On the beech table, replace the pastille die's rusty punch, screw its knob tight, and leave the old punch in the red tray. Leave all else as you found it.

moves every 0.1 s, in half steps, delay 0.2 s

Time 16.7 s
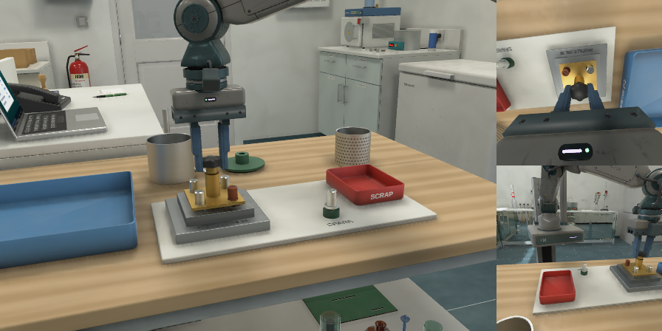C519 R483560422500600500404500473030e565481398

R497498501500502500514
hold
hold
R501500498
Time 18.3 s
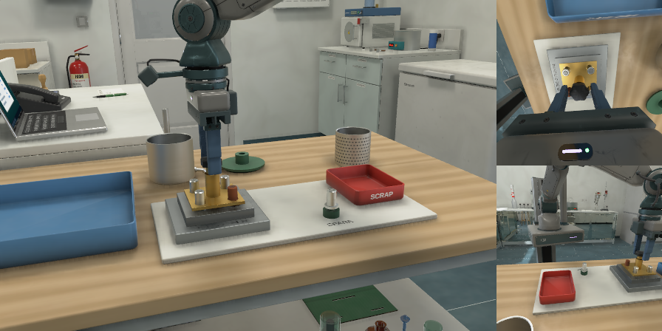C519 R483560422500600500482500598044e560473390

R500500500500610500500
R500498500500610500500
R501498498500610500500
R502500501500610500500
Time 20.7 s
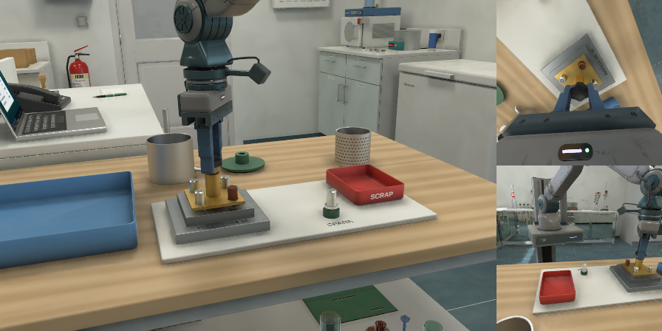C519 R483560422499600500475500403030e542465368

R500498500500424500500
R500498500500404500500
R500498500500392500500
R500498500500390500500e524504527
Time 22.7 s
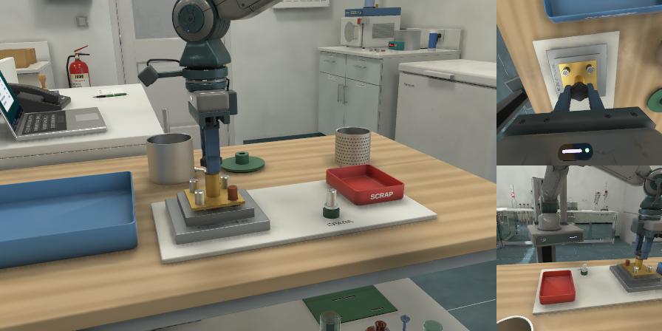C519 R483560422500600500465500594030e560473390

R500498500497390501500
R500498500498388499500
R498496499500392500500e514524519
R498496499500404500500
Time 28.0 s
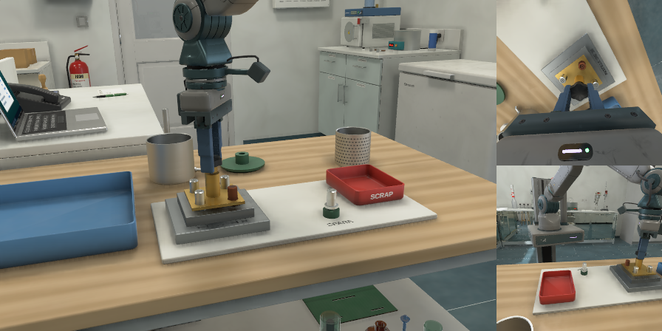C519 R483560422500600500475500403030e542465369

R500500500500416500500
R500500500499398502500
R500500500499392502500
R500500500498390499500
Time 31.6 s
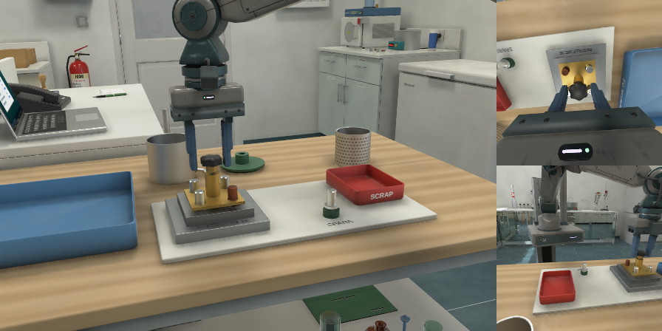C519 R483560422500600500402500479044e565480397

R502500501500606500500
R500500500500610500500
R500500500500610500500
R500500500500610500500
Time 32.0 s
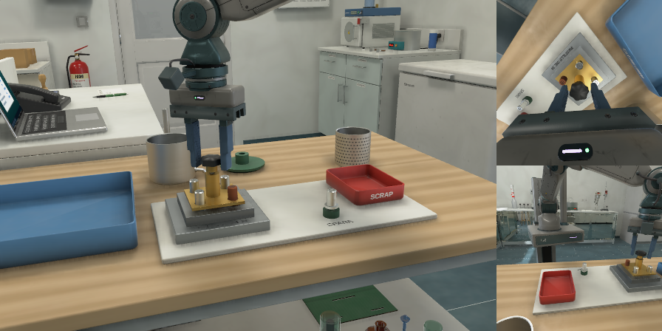C519 R483560423500600500413500549044e563477395

R502500501500610500500e487486484
R500500500500610500500
R503500499498612499500
R501498498500612500500
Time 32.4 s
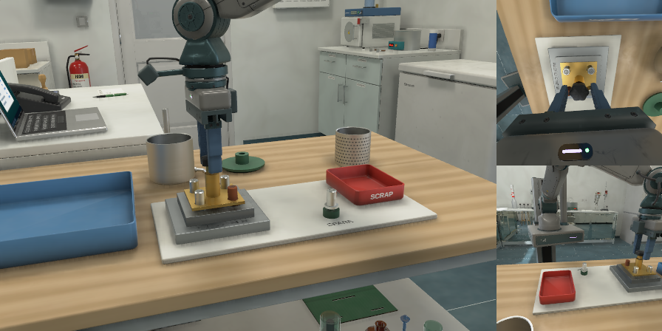C519 R483560422499600500477500597044e560473390

R500500500501610498500
R500500500500610500500
R500500500500610500500e485490483
R502498501500610500500
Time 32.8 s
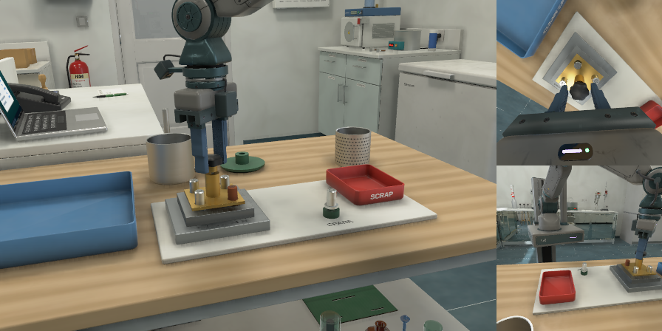C519 R483560422500600500558500582044e556470385

R502500501500610500500
R500500500500610500500
R500500500501610498500
R500500500501610498500
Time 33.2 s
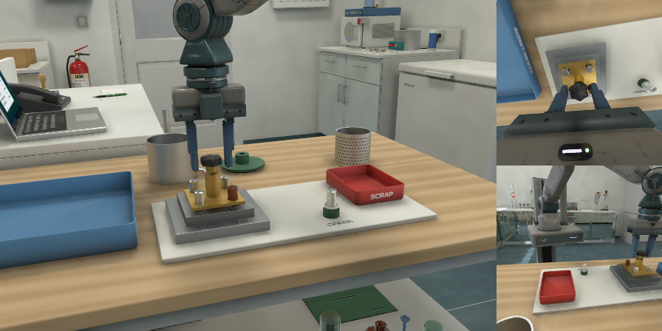C519 R483560422499600500599501512044e553467381

R500500500500610500500e484494481
R500500500500610500500
R502500501500612500500
R500500500503612499500
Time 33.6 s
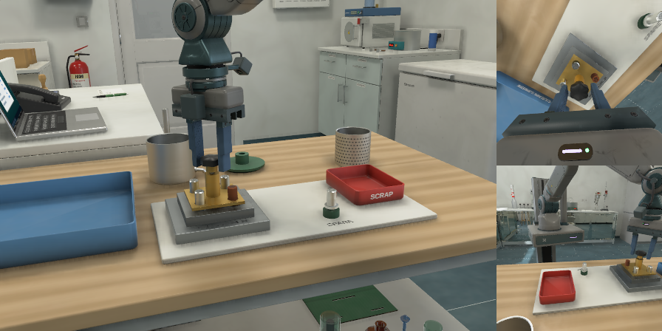C519 R483560422499600500575500434044e548466376

R500500500501608498500
R500500500500596500500e487500484
R502500501502578501500
R502498501500546500500
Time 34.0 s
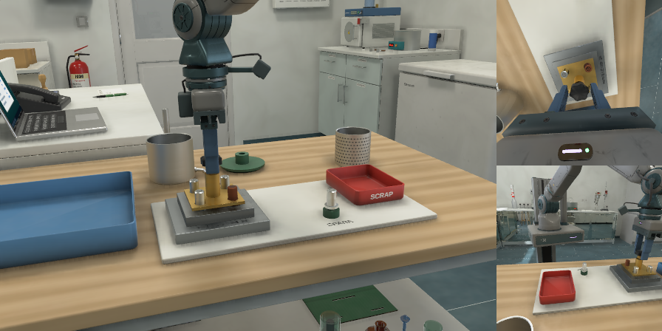C519 R483560422500600500503500400044e544465370

hold
hold
R500500500500498500460
R500500500502500501460
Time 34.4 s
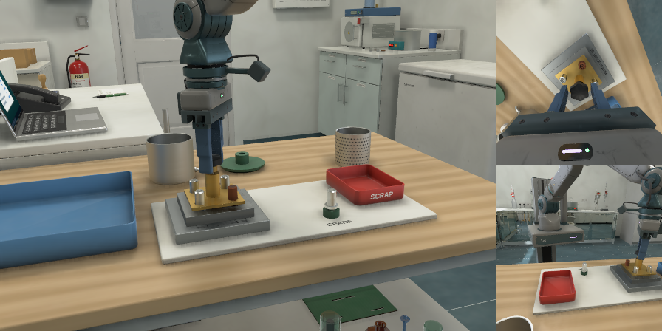C519 R483560422499600500475499403044e542465369

R502500501502500501469
hold
R502500501501492498500
R500500500500462500500
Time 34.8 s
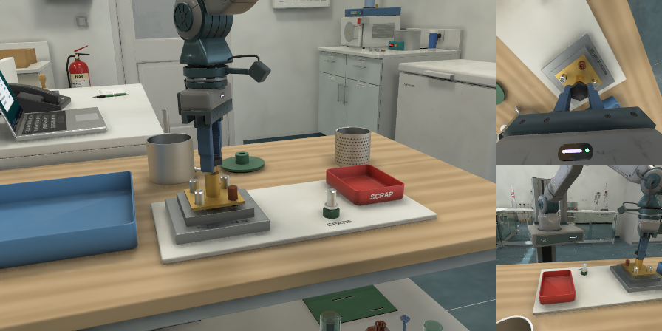C519 R483560422499600500475500403030e542465369

R500500500500428500500
R500500500500406500500
R500500500500396500500
R500500500500390500500
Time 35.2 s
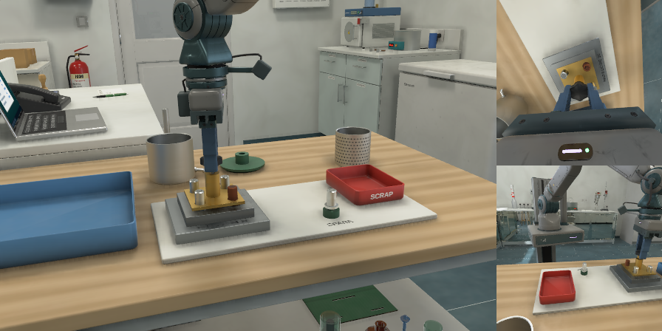C519 R483560422499600500512500401030e544465370

R500498500500388500500e524504527
R500498500500390500500
R500498500499390502500
R500498500497390501500
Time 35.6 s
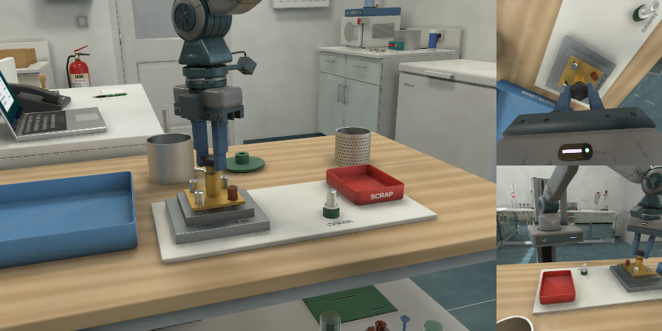C519 R483560422500600500581500442030e548466375

R500498500498390499500
R500498500497390501500
R501496498497390501500
R501496498498388499500e522512526
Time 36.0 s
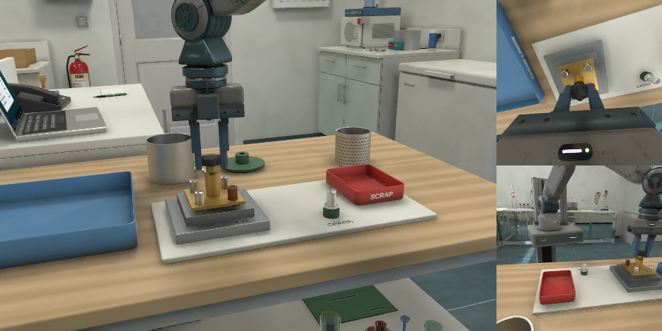C519 R483560422500600500598500521030e552467380

R501496498498388499500
R500496500498390499500
R500496500498390499500
R500496500498390499500
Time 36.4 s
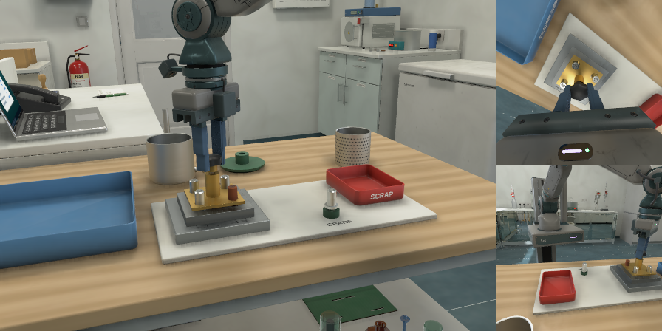C519 R483560422500600500549500587030e556469385

R500494500498390499500e519518523
R500494500498390499500
R500494500498388499500
R500494500498388499500
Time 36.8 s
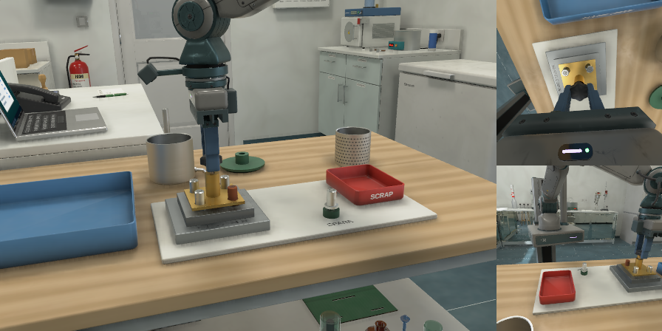C519 R483560422500600500469500595030e560472390

R498494499498390499500
R500494500498390499500e516522519
R501500498499392502500
R500500500499402502500
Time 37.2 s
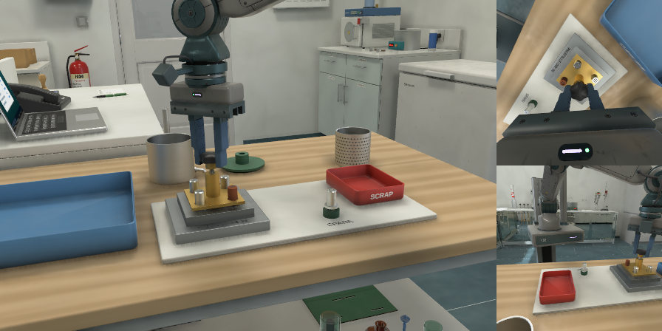C519 R483558422500600500408500540030e562476394

R500500500500420500500
R500500500500454500500
hold
hold
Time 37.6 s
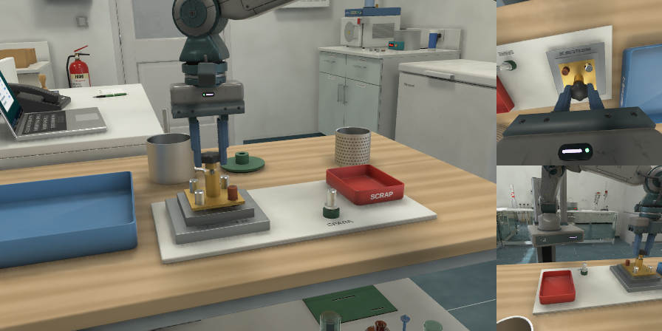C519 R483559423500600500403500475030e565480397

hold
R498488499
R503476499500502500500
R519470495500510500500
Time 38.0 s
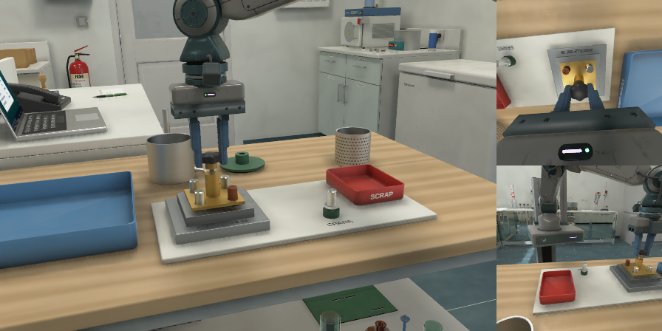C519 R483558423500600500404500473030e565480397

R537472493500522500500e536470497
R555480492500546500500e548460493
R565492489500572500500e551450486
R570498487498586499500e548446478
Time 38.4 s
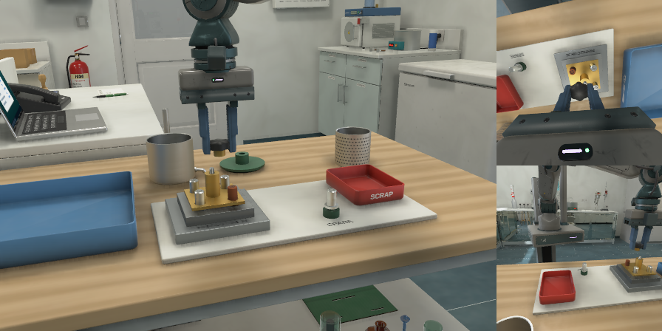C519 R488553421499600500401499485030e569476396

R570502487498592499500e541448473
R568512486499594497500e533454470
R564522487499594497500e525460471
R556534490500594500500e514468476
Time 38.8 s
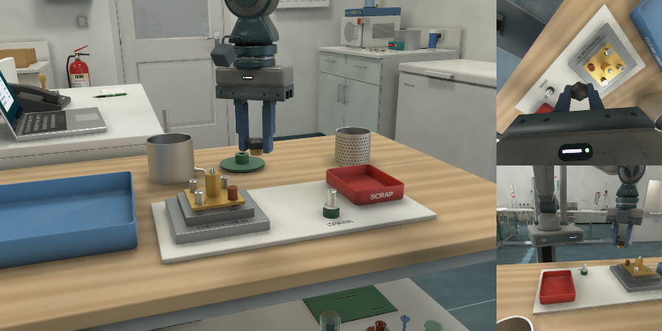C519 R503553419499600500413499549030e580464392

R549544492500594500500e504478480
R535554493500594500500e490490487
R524562494501592498500
R515566495499580497500
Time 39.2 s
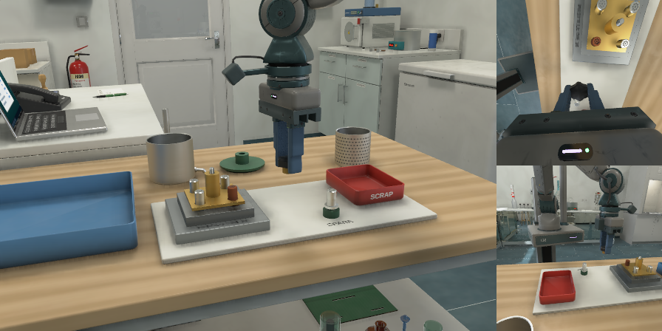C519 R515561417499600500466500594030e584457387

R509564499500564500500
R504556500500540500500
R501542498500516500500
R500528500500504500500
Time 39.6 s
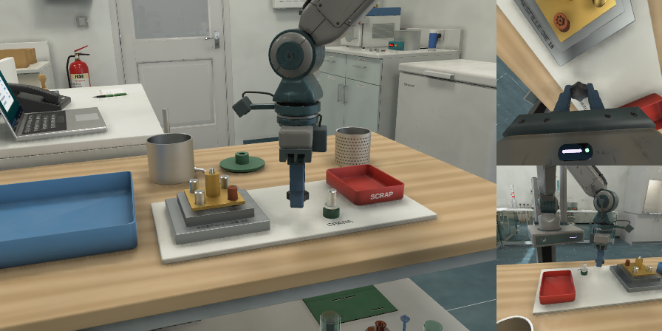C519 R518575417500600500521500598030e578459387

R500518500
R500510500
R500504500
hold
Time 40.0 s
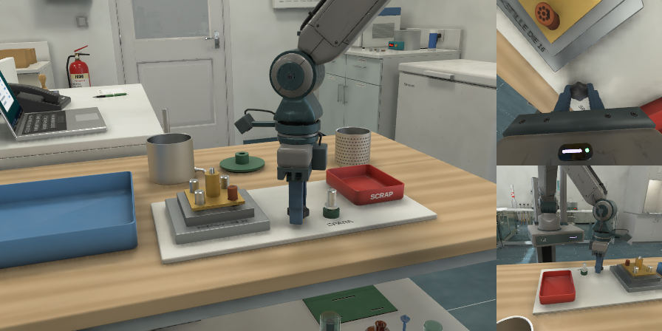C519 R517581417500600500524500597030e575462388

hold
R500502500500500500514
hold
R500500500
hold
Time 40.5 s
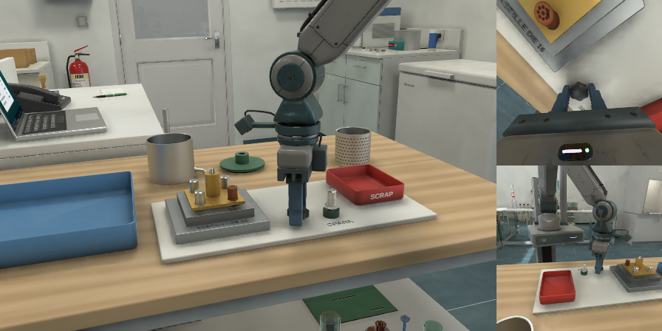C519 R517582417500600500524500597044e574462389

R500496500
R500490500
R500480500
R500472500
R500460500500504500500
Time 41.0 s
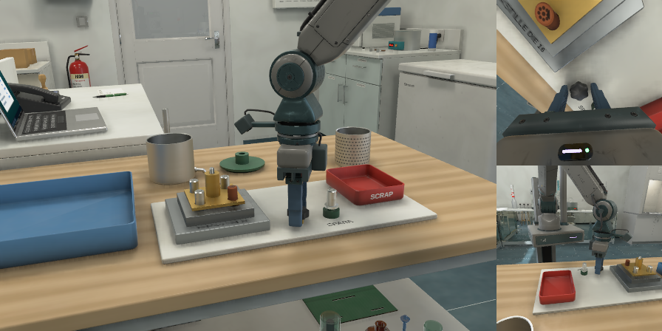C519 R517581417500600500524500597044e575462388

R497448501500510500500
R490436503500522500500
R481430505500538500500
R460432508500552500500
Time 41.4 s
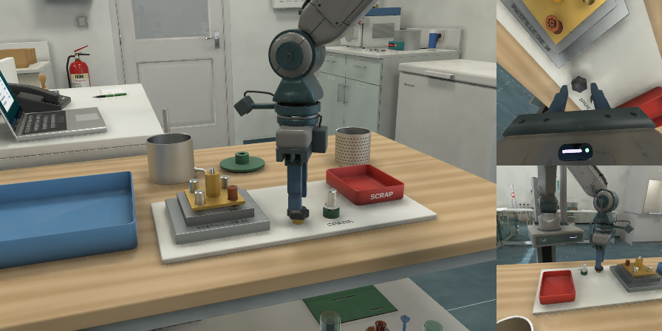C519 R517572417500600500528500596044e577457385

R437440511500562500500e465498484
R420460515501566498500e450516495
R413480519501566498500
R414496515500558500500
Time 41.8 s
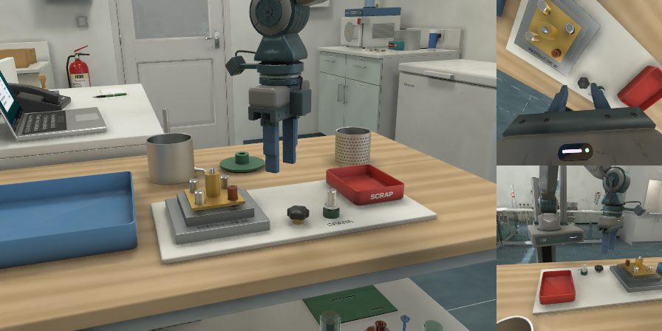C519 R509557418499600500561501580044e573453379

R426502511500550500500
R444504510500540500500
R458504509502530501500
R469504507502520501500
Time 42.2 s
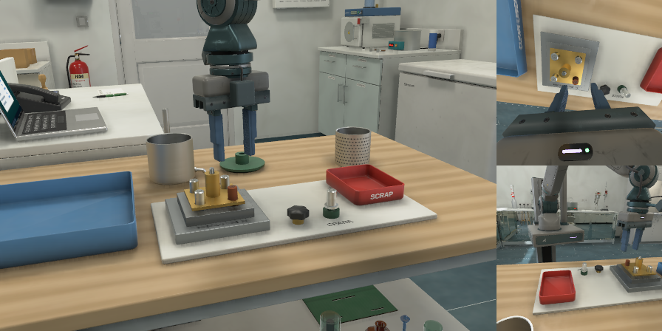C519 R491555421500600499589500545044e559461380

R480502503500512500500
R490500503500508500500
R495500502
hold
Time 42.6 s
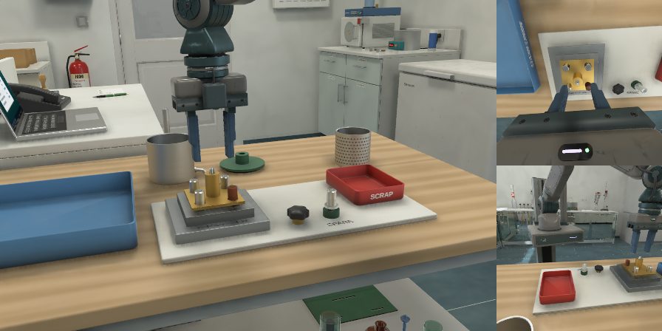C519 R483556422500600500596500530044e553465379

hold
hold
hold
R500512500499502502500
R499526502
